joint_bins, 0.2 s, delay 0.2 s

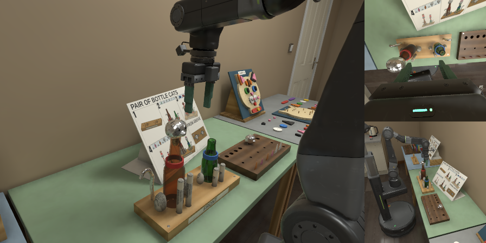R joints 15 10 89 1 81 -4, 405 -159 302, 1 1 -100, -20 -98 -1, 72. Torso joints 377. Base. Camera 125 390 483, 48 -80 -35, -85 -53 5

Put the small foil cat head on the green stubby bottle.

149 141 125 128 119 107 157 128 128 128 128
